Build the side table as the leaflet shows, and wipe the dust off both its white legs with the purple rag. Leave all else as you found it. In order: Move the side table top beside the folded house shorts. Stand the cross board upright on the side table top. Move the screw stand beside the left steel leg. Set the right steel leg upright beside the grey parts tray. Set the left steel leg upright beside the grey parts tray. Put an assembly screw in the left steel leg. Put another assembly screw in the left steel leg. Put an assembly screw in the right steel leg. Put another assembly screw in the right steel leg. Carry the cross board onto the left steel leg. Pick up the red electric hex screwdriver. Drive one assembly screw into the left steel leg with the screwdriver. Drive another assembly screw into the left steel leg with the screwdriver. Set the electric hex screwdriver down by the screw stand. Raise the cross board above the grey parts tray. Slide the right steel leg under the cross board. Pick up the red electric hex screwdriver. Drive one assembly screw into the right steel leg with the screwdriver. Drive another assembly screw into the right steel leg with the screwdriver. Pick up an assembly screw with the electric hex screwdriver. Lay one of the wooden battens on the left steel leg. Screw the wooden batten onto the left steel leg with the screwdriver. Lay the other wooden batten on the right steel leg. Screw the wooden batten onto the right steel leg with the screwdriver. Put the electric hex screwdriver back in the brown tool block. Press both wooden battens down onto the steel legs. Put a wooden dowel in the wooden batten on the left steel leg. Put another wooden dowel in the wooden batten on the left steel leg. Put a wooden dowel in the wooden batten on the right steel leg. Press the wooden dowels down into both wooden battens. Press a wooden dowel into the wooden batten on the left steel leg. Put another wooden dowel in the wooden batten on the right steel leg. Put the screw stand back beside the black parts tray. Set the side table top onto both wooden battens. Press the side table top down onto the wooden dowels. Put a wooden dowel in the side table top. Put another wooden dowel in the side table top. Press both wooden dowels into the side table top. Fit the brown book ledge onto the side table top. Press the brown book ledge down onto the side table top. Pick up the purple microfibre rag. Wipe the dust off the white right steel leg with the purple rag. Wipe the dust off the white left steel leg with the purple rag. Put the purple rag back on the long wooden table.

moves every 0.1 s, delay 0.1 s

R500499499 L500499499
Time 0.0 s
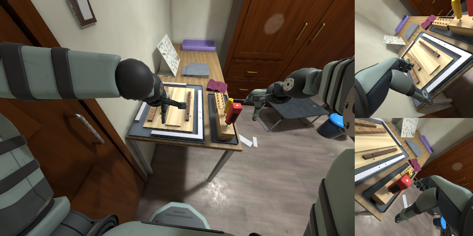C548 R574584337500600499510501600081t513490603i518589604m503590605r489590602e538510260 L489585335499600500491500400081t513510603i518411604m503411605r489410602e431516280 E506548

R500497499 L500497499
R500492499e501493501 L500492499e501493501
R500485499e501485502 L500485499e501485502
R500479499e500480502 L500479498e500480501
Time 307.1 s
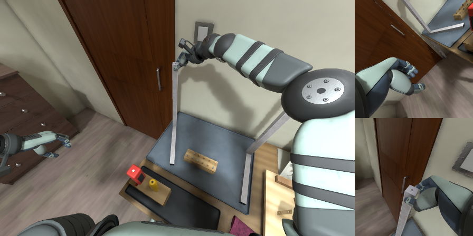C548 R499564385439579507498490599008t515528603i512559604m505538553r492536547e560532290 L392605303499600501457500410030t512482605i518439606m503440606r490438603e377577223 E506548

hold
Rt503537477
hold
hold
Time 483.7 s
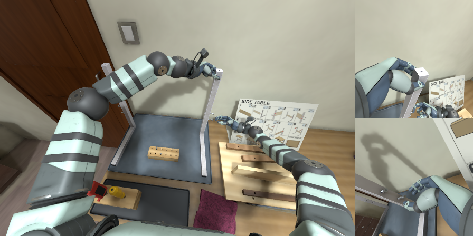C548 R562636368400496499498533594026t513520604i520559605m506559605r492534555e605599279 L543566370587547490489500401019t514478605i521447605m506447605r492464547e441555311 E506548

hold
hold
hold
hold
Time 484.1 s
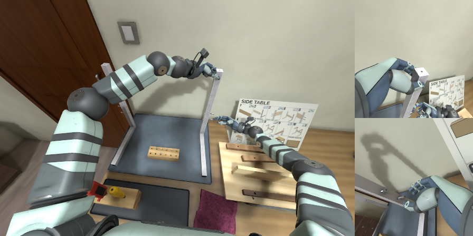C548 R562636368400496499498533594026t513520604i520559605m506559605r492534555e605599279 L543566370587547490488500401019t514478605i521447605m506447605r492464547e441555311 E506548

hold
hold
hold
hold
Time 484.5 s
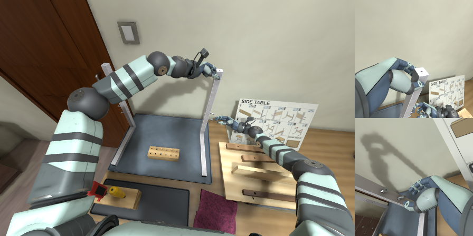C548 R562636368400496499498533594026t513520604i520559605m506559605r492534555e605599279 L543566370587547490488500401019t514478605i521447605m506447605r492464547e441555311 E506548

Lt507452469m498522489
hold
hold
hold
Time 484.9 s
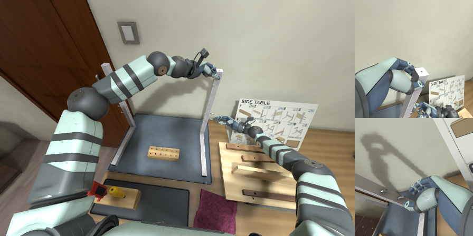C548 R562636368400496499498533594026t513520604i520559605m506559605r492534555e605599279 L543566370587547490489500401019t514478605i521447605m506447605r492464547e441555311 E506548

hold
hold
hold
hold
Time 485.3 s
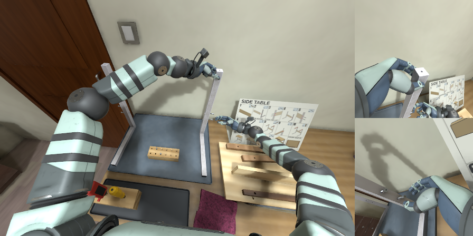C548 R562636368400496499498533594026t513520604i520559605m506559605r492534555e605599279 L543566370587547490489500401019t514478605i521447605m506447605r492464547e441555311 E506548

hold
hold
hold
hold
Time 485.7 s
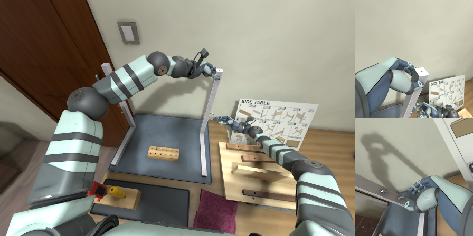C548 R562636368400496499498533594026t513520604i520559605m506559605r492534555e605599279 L543566370587547490489500401019t514478605i521447605m506447605r492464547e441555311 E506548

hold
hold
hold
hold
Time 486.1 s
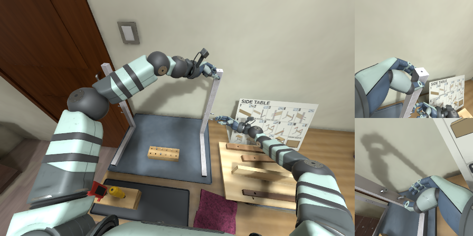C548 R562636368400496499498533594026t513520604i520559605m506559605r492534555e605599279 L543566370587547490489500401019t514478605i521447605m506447605r492464547e441555311 E506548

hold
hold
hold
hold
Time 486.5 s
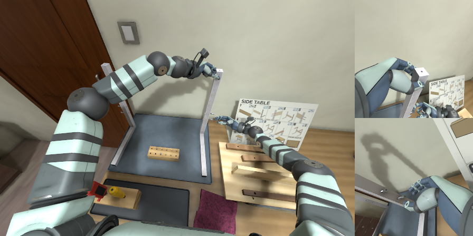C548 R562636368400496499498533594026t513520604i520559605m506559605r492534555e605599279 L543566370587547490489500401019t514478605i521447605m506447605r492464547e441555311 E506548

hold
hold
hold
hold
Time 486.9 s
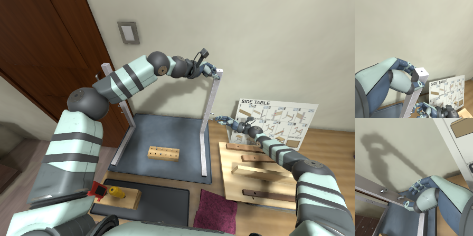C548 R562636368400496499498533594026t513520604i520559605m506559605r492534555e605599279 L543566370587547490489500401019t514478605i521447605m506447605r492464547e441555311 E506548

hold
hold
hold
L495500499
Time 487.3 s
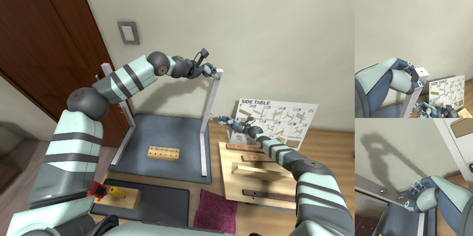C548 R562636368400496499498533594026t513520604i520559605m506559605r492534555e605599279 L543566370587547490489500401019t514478605i521447605m506447605r492464547e441555311 E506548

L492500499
hold
L497500499
hold
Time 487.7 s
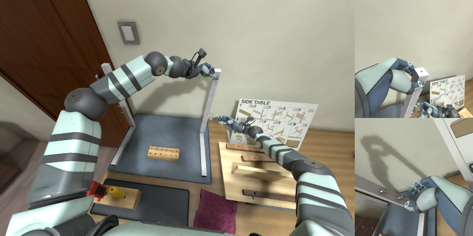C548 R562636368400496499498533594026t513520604i520559605m506559605r492534555e605599279 L542566371587547490489500401019t514478605i521447605m506447605r492464547e439555311 E506548

hold
hold
hold
Rt500499500i500501500
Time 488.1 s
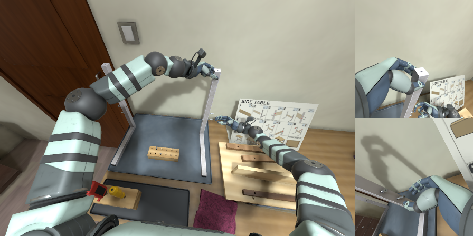C548 R562636368400496499498533595026t513520604i520559605m506559605r492534555e605599279 L542566371587547490489500401019t514478605i521447605m506447605r492464547e439555311 E506548

Rt500492502i500509502m500504502r500499504
Rt500482502i499519502m499515502r499501521
Rt500475500i498523500m498524501r498523542
Rt500477497i498520496m498525498r498546542
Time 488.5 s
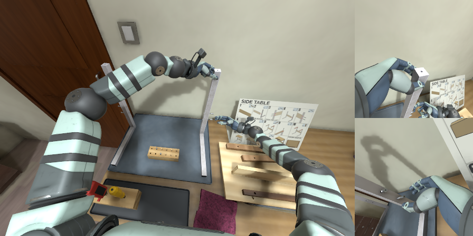C548 R562636368400496499498533594051t512508606i519574608m505569607r491532569e605599279 L542566371587547490489500401019t514478605i521447605m506447605r492464547e439555311 E506548

Rr499553523
Rr500535505
Rr500517498
Rm500501500
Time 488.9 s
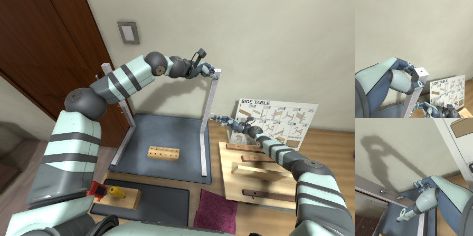C548 R562636368400496499498533594081t512490603i518585606m503589605r490586603e605599279 L542566371587547490489500401019t514478605i521447605m506447605r492464547e439555311 E506548

hold
hold
R502498495500500498500t500508501i500499500m500495500r500496500 L499500499t502471489i497515494m499512495
R506497488500500496500t500511501i500495500m500492500r500493500 Lt499500500i500501500m500501500
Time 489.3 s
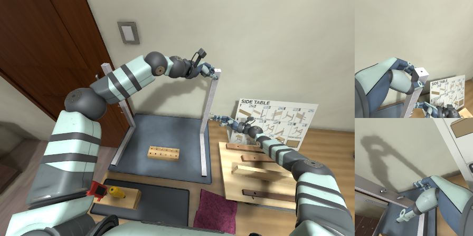C548 R562636368400496499498533594081t512489603i518585605m503590605r490590602e605599279 L542566371587547490489500401019t514478605i521447605m506447605r492464547e439555311 E506548

R514493475502500490500t500513501i500493500m500489501r500490500 Lt500501500i500499500m500499500
R521490462503500485500t500512500i500495498m500489500r500490500e533464469
R527488453503500482500t500505500i500497498m500489500r500489500 Lt500499500i500499500m500499500
R526489452503500482500t500505500i500496499m500496500r500495500 L499499498t500499500i500499500m500499500
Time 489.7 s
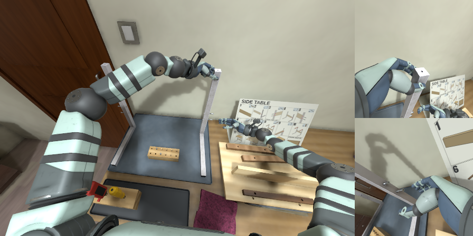C548 R569634355401513500504530595058t512505604i517576606m504576605r490578602e619583265 L542567371587547489488499401024t514482605i521445606m506445605r492464547e439555311 E506548

R516493469502500488500m500496500r500495500 Lt500503499i500495500m500495500e501494498
R504498489t500505500i500498500m500499500 Lt499506499i499492499m499491499r500501504e500486495
R499500499t501514499i500494500m500496499 Lt499507499i499489499m499488499r500502505e501481493
Rt500501500i500499500m500499500 Lt499507500i499490500m499490500r500502506e502479492
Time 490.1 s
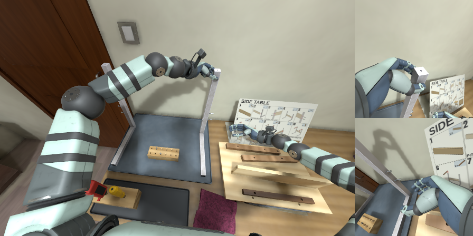C547 R575632345404527501508527596051t512508604i517573605m504572605r490572602e623578258 L542566371587547489488500401031t514484604i521440605m506440605r492465548e439552311 E506548

Rt500496500i500499500 Lt499506500i500492500m500492500r500501504e504479492
L499498497i500496500m500497500r500500503e506479491
Li500499500m500499500e508481491
Le510482491
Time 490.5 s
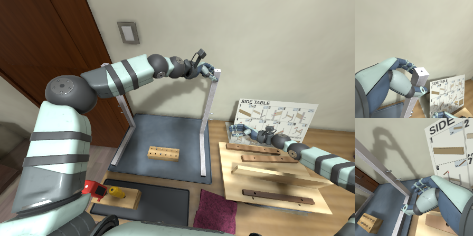C548 R575632345404527500508527596049t513509604i517571605m504571605r490571602e623578258 L542566371587547490488500401050t513492604i520429605m505429605r492466555e441540305 E506548

Le512483490
Le514484490
Le515485490
L499499498e517486491
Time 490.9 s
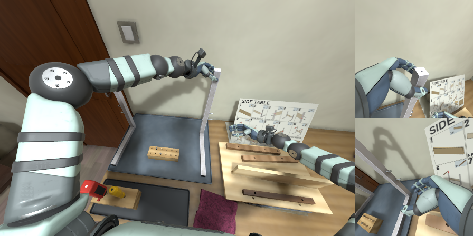C548 R575632345404527500508527596050t512508604i517571605m504571605r490571602e623578257 L542566371588547490488500401050t513492604i520430605m505429605r492466555e446532300 E506548

Le519488491
Le520490491
Le521492491
L498499499e522493492
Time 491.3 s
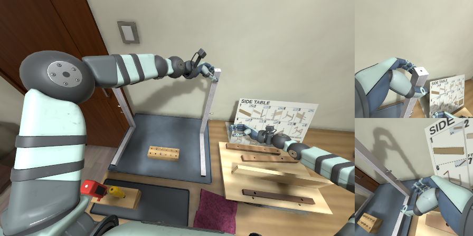C548 R575632345404527500508527596050t512508604i517571605m504571605r490571602e623578258 L542566371588547490488500401050t513492604i520430605m505429605r492466555e454527296 E506548

R499499498 Le523495492
R509496484501500494500 L496497499
R522492463502500485500 L492494499e503499498
R531491452503500482500 L480486499
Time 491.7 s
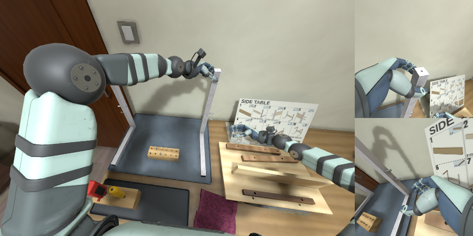C548 R577632342405530501509526596050t513508604i517571605m504571605r490571602e624577254 L541566371588547490488500401050t513492604i520430605m505429605r492466555e459525292 E506548

R535495451503499483500 L468476499500501500500
R538499455502499483500 L459479497500504500500
R540502458502498484500 L455491492500507500500
R542504460502498484500 L455507483500511500500
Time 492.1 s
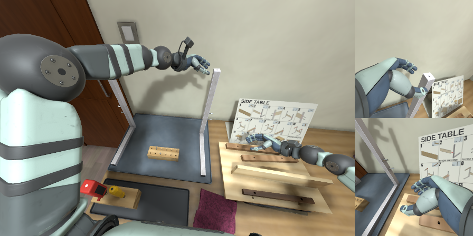C547 R595631322417556503515517597050t513508604i517571605m504571605r490571602e628581226 L527558371587547487485500401050t513492604i520430605m505429605r492466555e447521291 E506548

R544504460502498482500e496510470 L458519475500515500500
R545504461502498480500e494505473 L459525470500518500500
R546505462502499479500e493506475 L459527468500519500500
R544504464502499479500 L459528468500518500500
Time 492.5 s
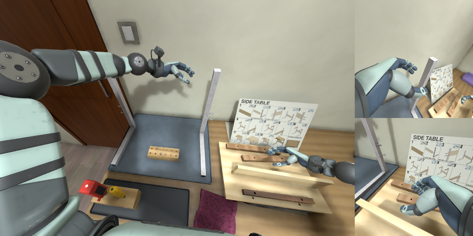C548 R612633307432573504516510598050t513508604i517571605m504571605r490571602e626585215 L511565361583547470466500406050t513492604i520430605m505429605r492466555e436523291 E506548

R540504467502499480500 L459529469499518500500
R529503475501499485500 L459529469499519500500
R517501485500500491500 L459530469500519500500
R508500493500500495500 L459529469500519500500
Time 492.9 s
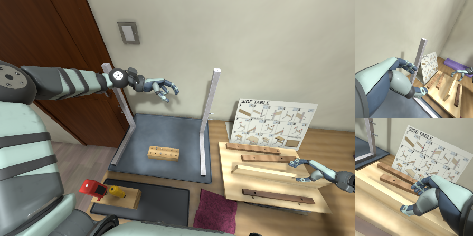C547 R631636293456590507517501599050t513508604i517571605m504571605r490571602e623587205 L491579345570547446439500420050t513492604i520430605m505429605r492466555e421532294 E506548

L459529469500518500500
L459529469500518500500
L460529468500519500500
L460529468500519500500
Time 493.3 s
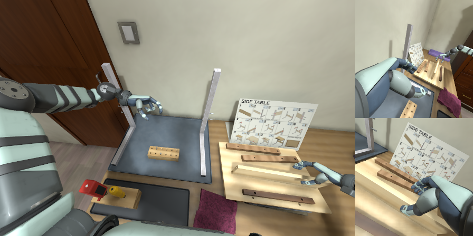C548 R632636292458591507517501599050t513508604i517571605m504571605r490571602e623587204 L475590333556546432423500437050t513492604i520430605m505429605r492466555e414539295 E506548

L459530468499519501500
L459530468499518501500
L460529468500518500500
L461529467500519500500
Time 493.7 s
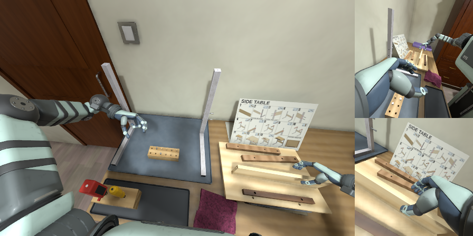C548 R632636292458591506517501599050t513508604i517571605m504571605r490571602e623587204 L455604317533546418407500463050t513492604i520430605m505429605r492466555e404553295 E506548

L461529467500519501500
L461529468500518501500
L461529467500518500500
L467524471500516500500
